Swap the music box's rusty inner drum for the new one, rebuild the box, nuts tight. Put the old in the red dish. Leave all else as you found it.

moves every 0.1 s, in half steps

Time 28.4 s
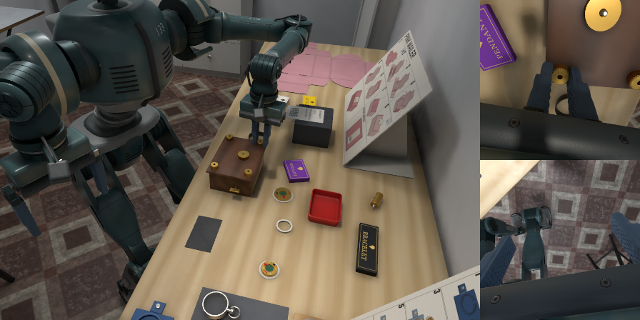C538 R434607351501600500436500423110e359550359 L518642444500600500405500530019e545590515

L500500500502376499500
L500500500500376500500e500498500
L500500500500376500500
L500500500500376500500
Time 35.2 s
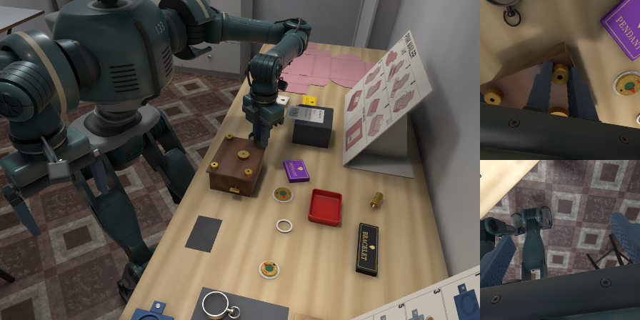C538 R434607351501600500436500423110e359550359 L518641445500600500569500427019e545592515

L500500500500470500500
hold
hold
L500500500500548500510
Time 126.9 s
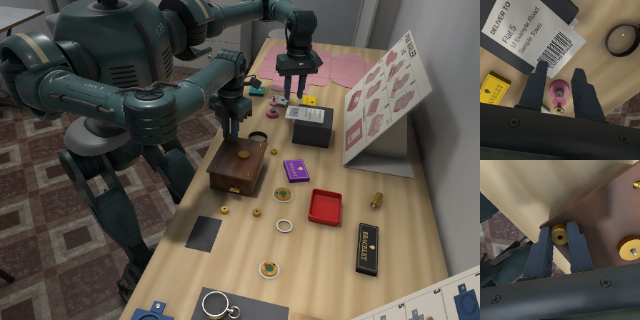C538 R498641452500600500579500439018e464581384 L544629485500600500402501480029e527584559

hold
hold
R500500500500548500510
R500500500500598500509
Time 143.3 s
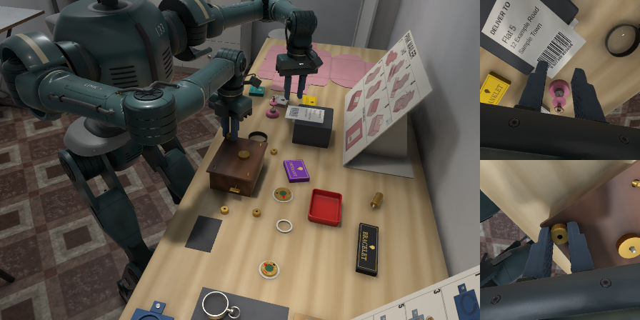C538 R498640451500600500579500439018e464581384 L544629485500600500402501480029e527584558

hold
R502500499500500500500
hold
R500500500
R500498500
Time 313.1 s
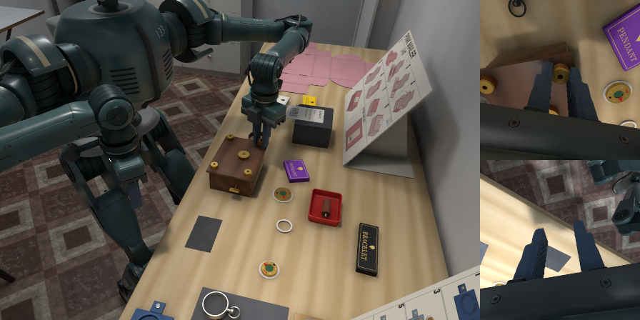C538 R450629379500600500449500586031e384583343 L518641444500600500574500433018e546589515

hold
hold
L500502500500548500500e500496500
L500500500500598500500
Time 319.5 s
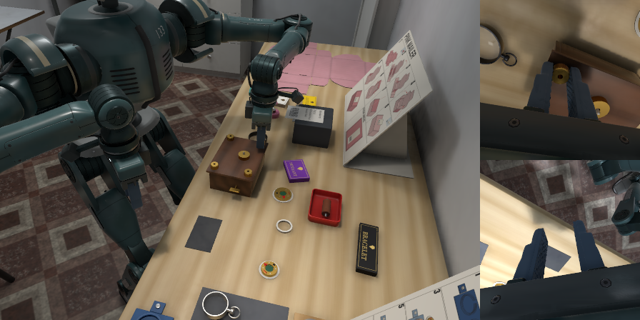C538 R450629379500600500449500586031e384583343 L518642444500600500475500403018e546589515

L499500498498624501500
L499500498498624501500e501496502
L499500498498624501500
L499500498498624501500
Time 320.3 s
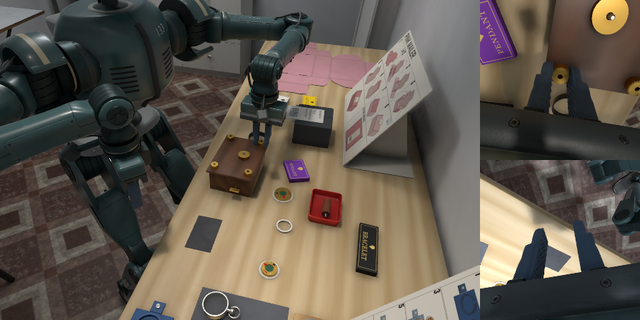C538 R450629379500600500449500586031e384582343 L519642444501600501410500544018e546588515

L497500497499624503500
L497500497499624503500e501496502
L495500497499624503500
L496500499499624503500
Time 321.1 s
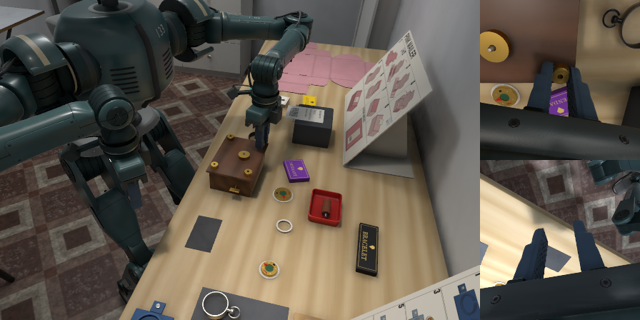C538 R450629379500600500449500586031e384583343 L519642444500600500561500579018e546587515

L496500501500624500500
L496500501500624500500
L496500501500624500500e501496502
L496500501500616500500
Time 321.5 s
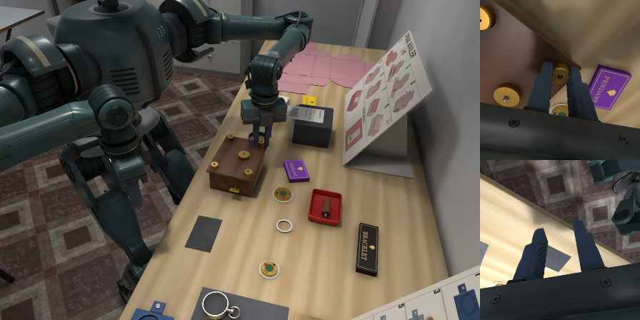C538 R450629379500600500449500586031e384583343 L518642444500600500600500504018e546587515

L498500501500576500500
hold
L499500503500506500500
hold
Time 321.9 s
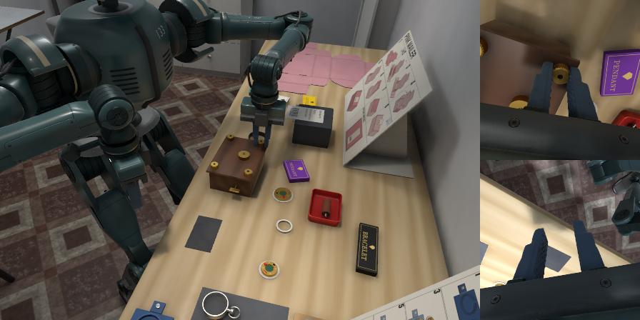C538 R450629379500600500449500586031e384583343 L518642444500600500598500480018e546587515

hold
L498500501501450502510
L498500501501400502509
L498500501500378500500e501498502
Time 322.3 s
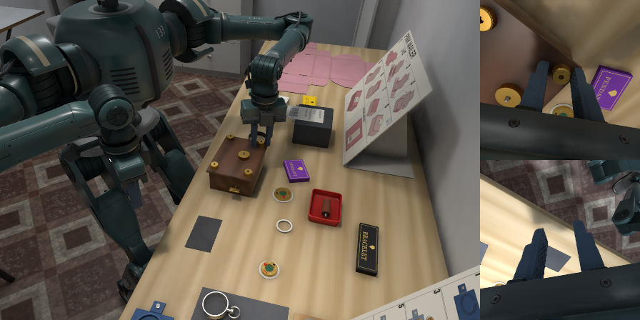C538 R450629379500600500449500586031e384583343 L518642444500600500597500525027e546587515

L501500502500376500500
L500500500500376500500
L500500500501376502500
L500500500501376502500e499496496
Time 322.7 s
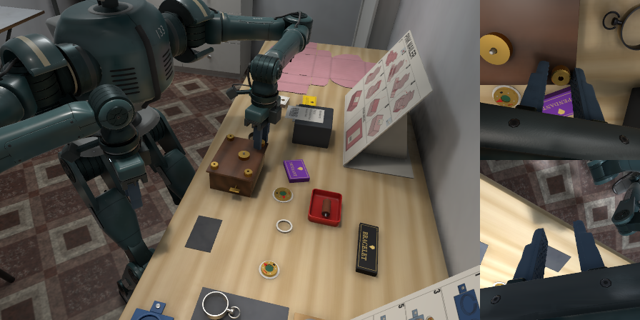C538 R450629379500600500449500586031e384583343 L518642444500600500542500591027e546587515

L500500500502376499500
L500500500502376499500
L500500500500378500500
L500500500500376500500
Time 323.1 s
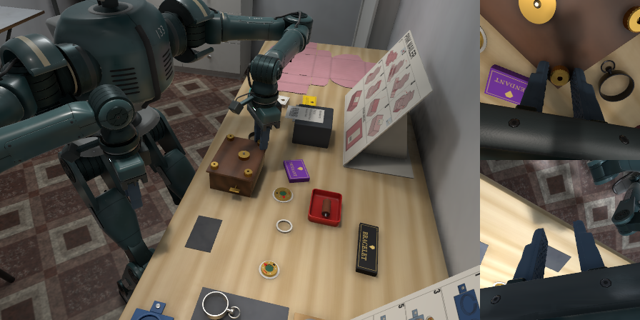C538 R450629379500600500449500586031e384583343 L518642444500600500457500590027e546587515

L500500500500376500500
L500500500500376500500
L500500500500378500500e500494500
L500500500500378500500
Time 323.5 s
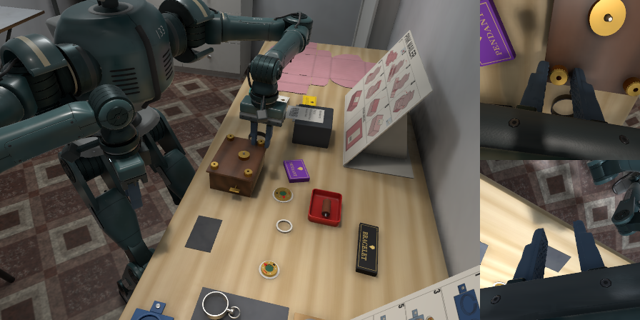C538 R450629379500600500449500586031e384583343 L518642444500600500403500524027e546588515

L500500500500376500500
L500500500500376500500
L500500500500376500500
L500500500500376500500
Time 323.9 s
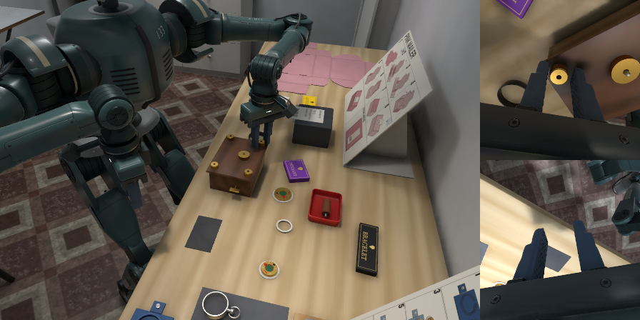C538 R450629379500600500449500586031e384583343 L518642444500600500420500439027e546588515

L500500500503376501500
L500500500503376501500e501498496
L500500500500376500500
L500500500500378500500
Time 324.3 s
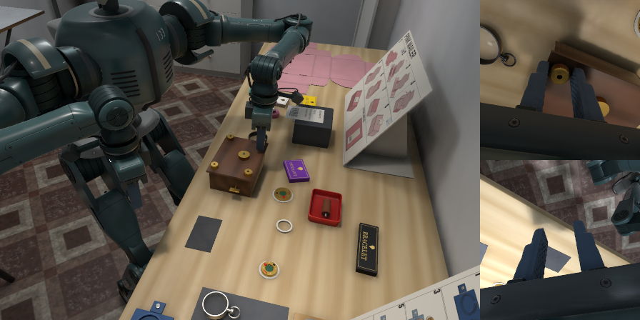C538 R450629379500600500449500586031e384584343 L518642444500600500497500400027e546589515

L500498500500378500500
L500500500502376499500
L500500500502392499482
L500500500500474500500
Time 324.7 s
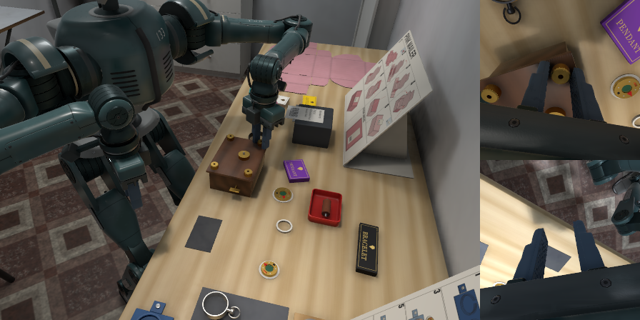C538 R450629379500600500449500586031e384584343 L518642444500600500568500426021e546590515

L500500500498564501500e499494503
L500500500500614500500
L500500500500624500500
L500500500500624500500
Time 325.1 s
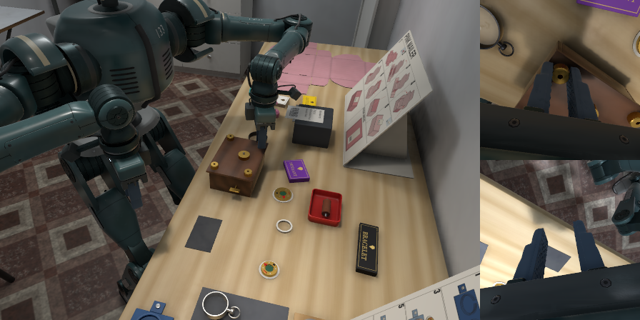C538 R450629379500600500449500586031e384583343 L518642444500600500497500400018e546589515

L500500500500624500500
L500500500500624500500e500494500
L499500498498624501500
L499500498498624501500
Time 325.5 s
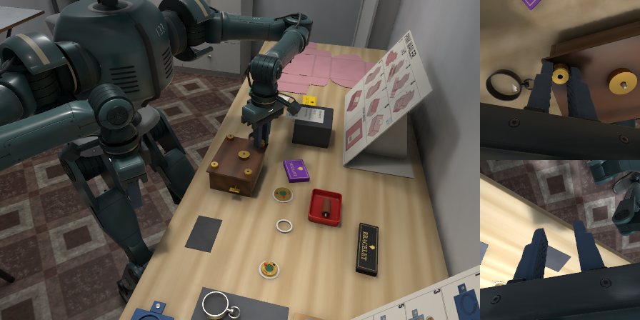C538 R450629379500600500449500586031e384582343 L518642444500600500420500439018e546588515

L499500498498624501500
L499500498498624501500e500494500
L499500498498624501500
L499500498498624501500
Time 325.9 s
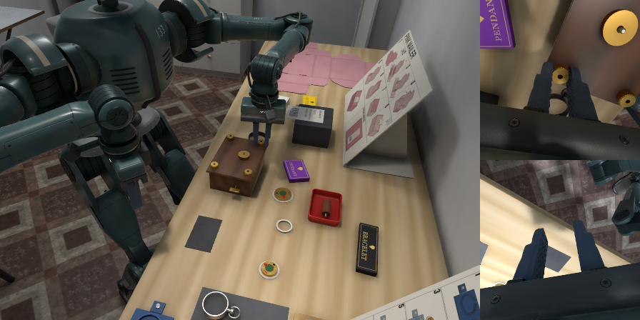C538 R450629379500600500449500586031e384583343 L518642444500600500403500524018e546588515

L499500496498624501500
L497500497498622501500
L497500497498624501500e501496502
L497500499501624502500
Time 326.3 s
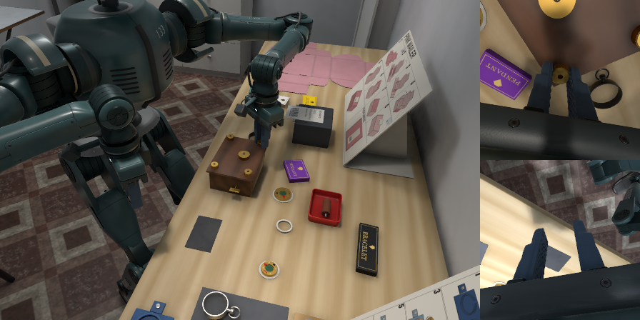C538 R450629379500600500449500586031e384583343 L519642444501600500457500590018e546588515

L497500499501624502500
L497500499498624501500e499494498
L497500499498624501500
L496500499501624502500
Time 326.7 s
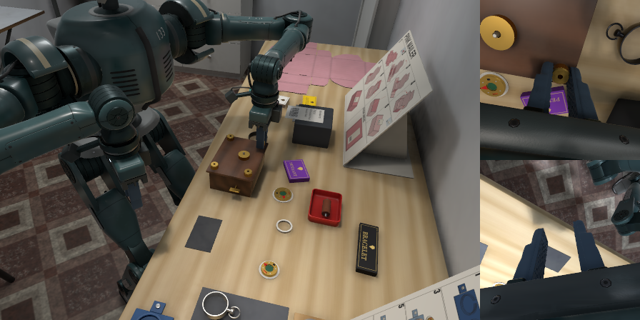C538 R450629379500600500449500586031e384584343 L519642444501600500532500595018e546587515

L496500499500624500500
L496500499500624500500
L498500501501624502500e500494500
L498500501501624502500
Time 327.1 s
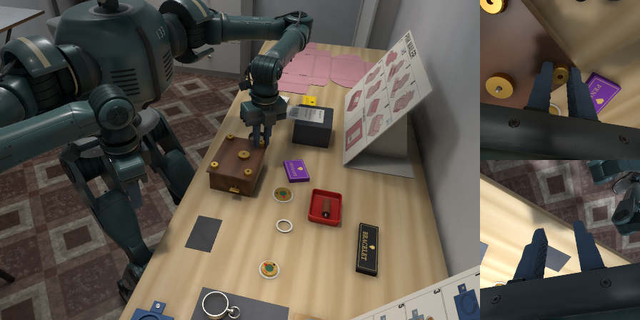C538 R450629379500600500449500586031e384583343 L518642444500600500597500525018e546587515

L498500501500616500500
L498500501500574500500
L498500501500530500500
hold
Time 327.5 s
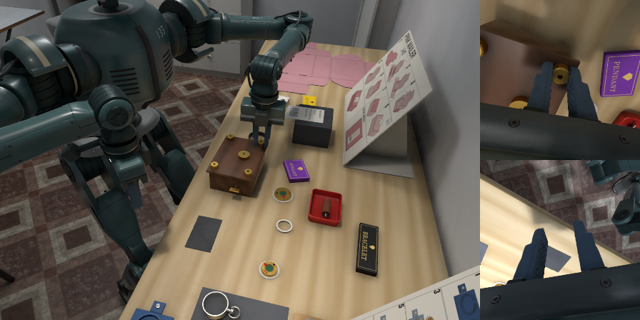C538 R450629379500600500449500586031e384583343 L518642444500600500598500480018e546587515

hold
L498500501500450500510
L498500501500400500509
L500500500500378500500e500496500
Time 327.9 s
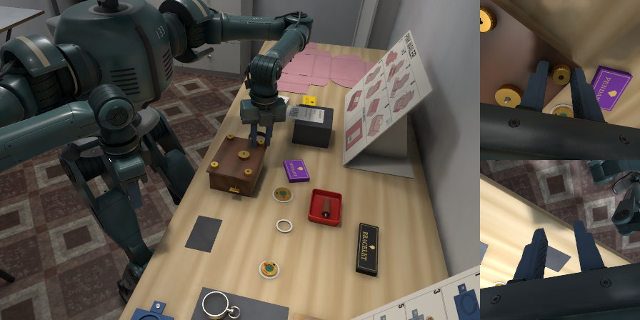C538 R450629379500600500449500586031e384583343 L518642444500600500597500525027e546587515

L502500499500376500500
L500500500500376500500
L500500500500376500500
L500500500500376500500
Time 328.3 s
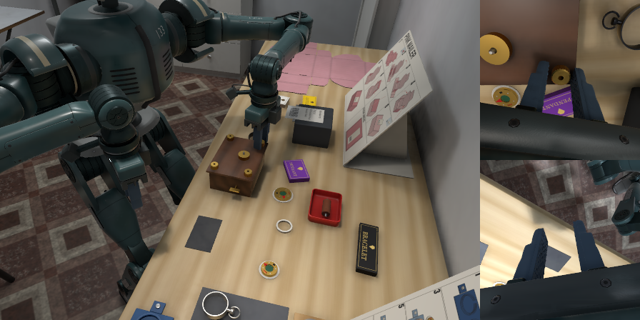C538 R450629379500600500449500586031e384583343 L518642444500600500542500591027e546587515

L500500500501376502500
L500500500501376502500e500496500
L500500500500376500500
L500500500500376500500
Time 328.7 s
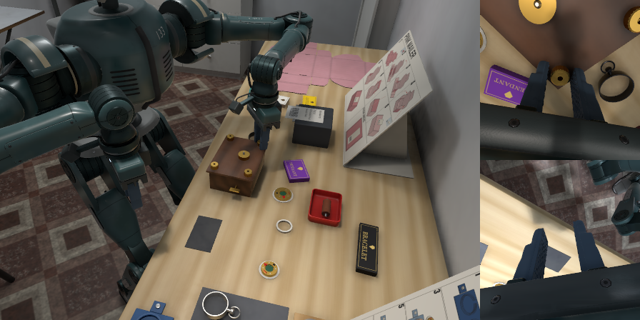C538 R450629379500600500449500586031e384584343 L518642444500600500456500590027e546587515

L500500500500378500500
L500500500500376500500
L500500500502376499500
L500500500502376499500
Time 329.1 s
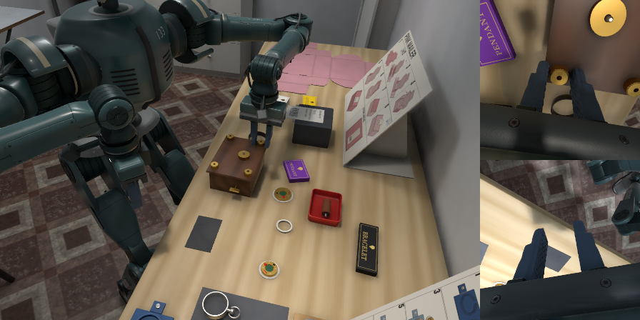C538 R450629379500600500449500586031e384583343 L518642444500600500403500523027e546588515

L500500500500376500500e499496498
L500500500500378500500
L500500500500378500500
L500502500500376500500
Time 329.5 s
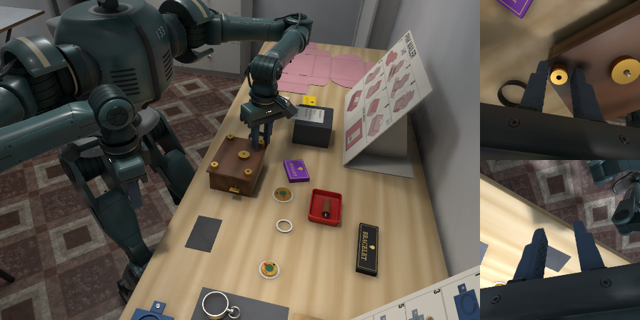C538 R450629379500600500449500586031e384583343 L518642444500600500420500440027e546588515

L500500500500376500500
L500500500500376500500
L500500500500376500500e500498500
L500500500500376500500
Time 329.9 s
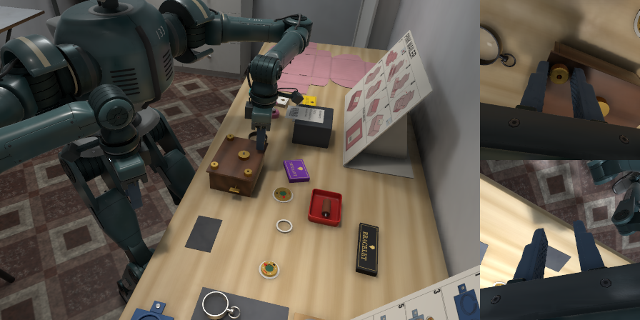C538 R450629379500600500449500586031e384583343 L518642444500600499497499400027e546589515

L500500500501376502500
L500500500503378501500
L500500500502392499482
L500500500500474500500
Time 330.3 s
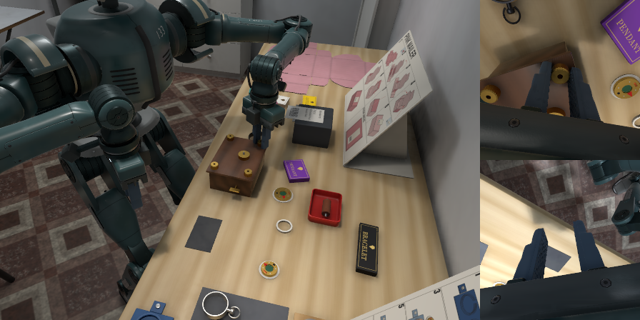C538 R450629379500600500449500586031e384583343 L518642444500600500568500427019e546590515

L500500500498564501500e499494504
L500500500500614500500
L500500500500624500500
L502500499500624500500
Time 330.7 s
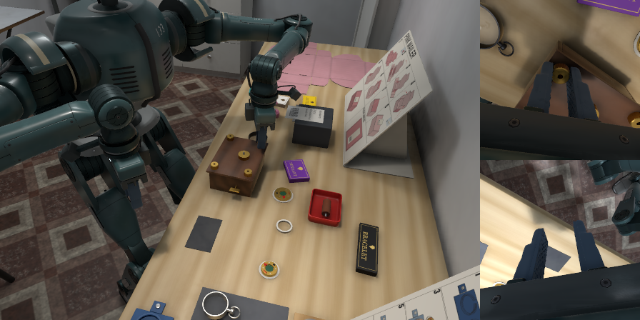C538 R450629379500600500449500586031e384582343 L518642444500600500497500400018e545589515

L502500499498624501500
L501500497498624501500e501494504
L501500497498624501500
L501500497498624501500
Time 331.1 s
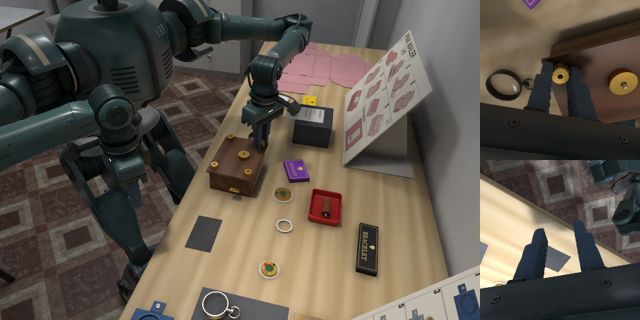C538 R450629379500600500449500586031e384583343 L518642445500600501420500440018e546589515

L501500497498624501500
L499500498498624501500e501496502
L499500496498624501500
L499500496498624501500
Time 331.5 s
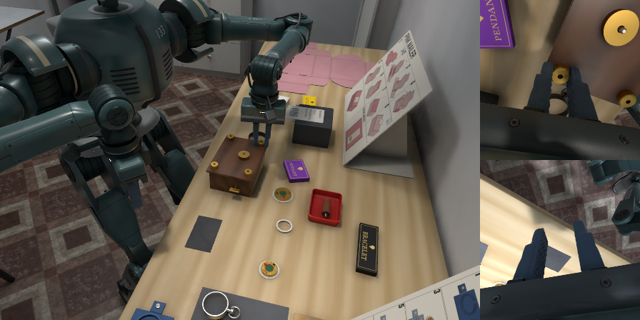C538 R450629379500600500449500586031e384583343 L518642445500600501403500523018e546588515

L499500496498624501500
L497500497499624503500e501496502
L497500497499624503500
L497500497499624503500
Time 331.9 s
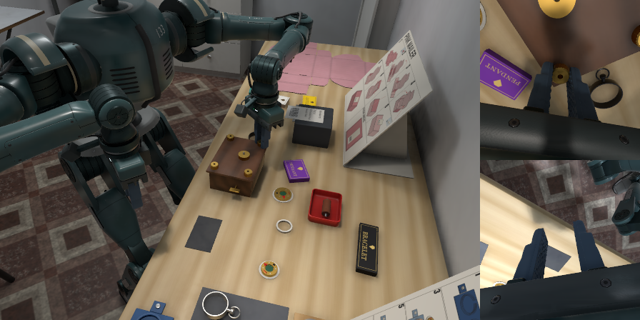C538 R450629379500600500449500586031e384583343 L519642444501600500457500590018e546588515

L495500497499624503500e501498502
L496500499499624503500
L496500499499624503500
L496500499499624503500e499496498
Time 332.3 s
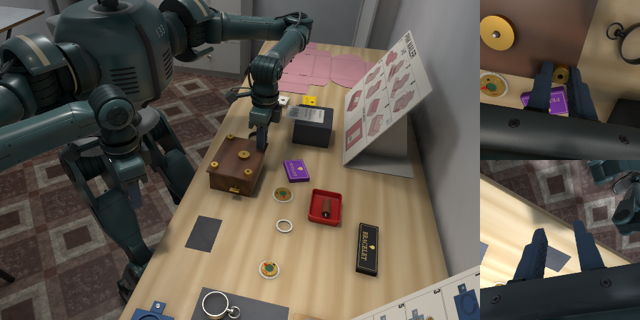C538 R450629379500600500449500586031e384583343 L519642444500600500542500591018e546587515

L496500499501624502500
L496500499500624500500
L496500501500624500500
L496500501500624500500e501494504
